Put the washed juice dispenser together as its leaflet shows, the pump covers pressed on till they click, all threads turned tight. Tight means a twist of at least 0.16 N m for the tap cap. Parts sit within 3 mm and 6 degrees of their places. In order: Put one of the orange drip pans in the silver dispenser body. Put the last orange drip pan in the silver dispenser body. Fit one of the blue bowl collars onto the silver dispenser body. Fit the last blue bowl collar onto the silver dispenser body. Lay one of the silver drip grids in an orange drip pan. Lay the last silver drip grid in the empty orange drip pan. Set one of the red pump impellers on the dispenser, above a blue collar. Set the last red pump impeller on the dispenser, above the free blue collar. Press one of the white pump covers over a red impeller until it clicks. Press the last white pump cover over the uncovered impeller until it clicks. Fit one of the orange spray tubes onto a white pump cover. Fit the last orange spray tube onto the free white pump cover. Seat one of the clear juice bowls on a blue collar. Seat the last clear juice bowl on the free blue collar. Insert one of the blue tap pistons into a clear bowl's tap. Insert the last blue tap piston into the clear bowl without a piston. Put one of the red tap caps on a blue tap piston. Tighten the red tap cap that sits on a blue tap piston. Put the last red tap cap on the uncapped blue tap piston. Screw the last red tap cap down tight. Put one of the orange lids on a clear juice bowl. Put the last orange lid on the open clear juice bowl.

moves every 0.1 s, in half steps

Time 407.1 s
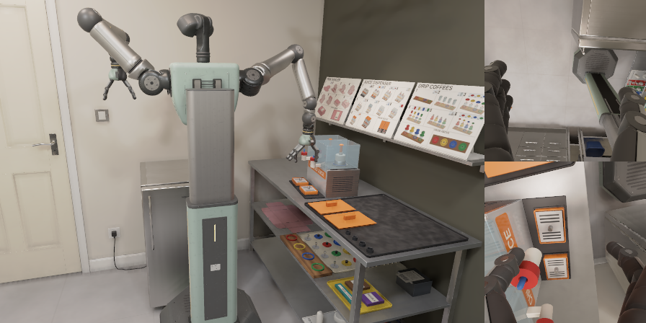C515 R594624709500600499402500482099t500441645i523602629m500557647r477601631e573481729 L338540710500600500596500527126t500576645i523426647m500426647r477426647e341453634

hold
hold
R479500506
R461500518
R466498527e480494516
R478498533
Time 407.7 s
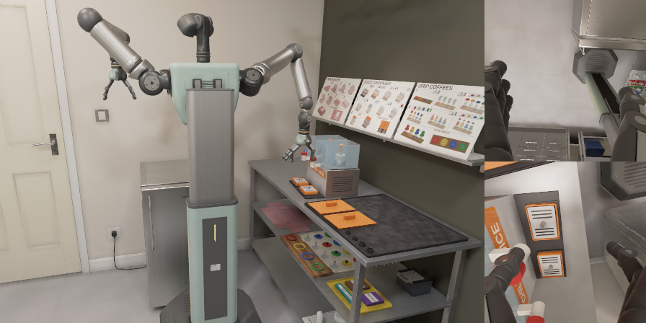C515 R589624712500600499401499483099t500441645i523602629m500557647r477601631e570480731 L338540710500600500596500527126t500576645i523426647m500426647r477426647e341453634

R490500539
R502500542
R515500534t500496500
R527500527t500494499
R536502517t500492499
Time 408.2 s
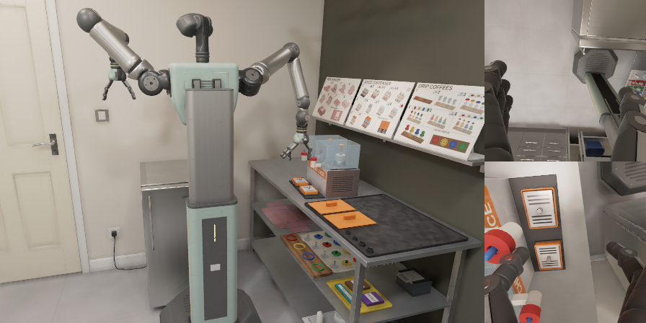C515 R588624722500600500401500483093t500446646i523602629m500557647r477601631e568479732 L337540710500600500596500527126t500576645i523426647m500426647r477426647e341453634

R542502505t500490498
R541500488t500491498
R537500476t500491498
R528500465e510510497
R515498460e508508497
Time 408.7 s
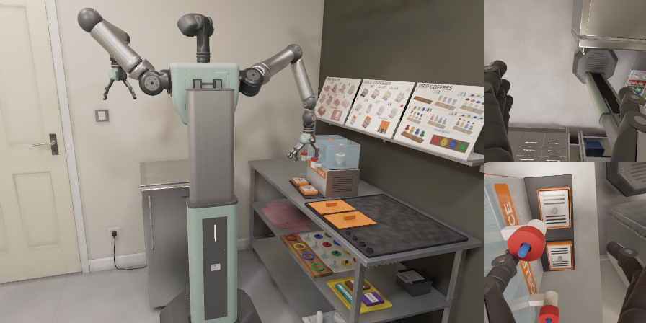C515 R597624720500600500402500482104t500435644i523602629m500558647r477601631e571481731 L338540711500600500596500527126t500576645i523426647m500426647r477426647e341453634

R502498460e506504495
R488498466t500502500e505502496
R478498472t500504501
R471500480t500506501
R466500489t500507502
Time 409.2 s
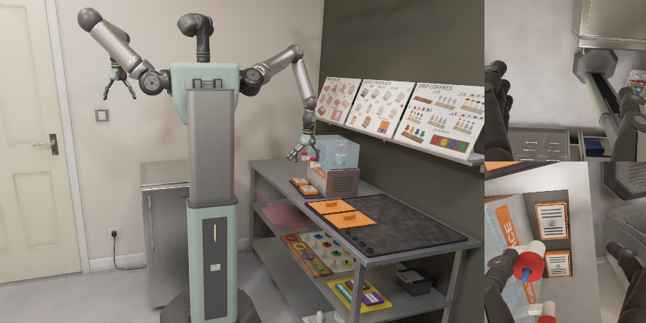C515 R595624713500600500401500483106t500433643i523602629m500558647r477601631e572482729 L338540710500600500596500527126t500576645i523426647m500426647r477426647e341453634

R463498501t500508502
R466498515t500509502
R471498528t500509502
R485498540t500507501e484496512
R497500548e484498512
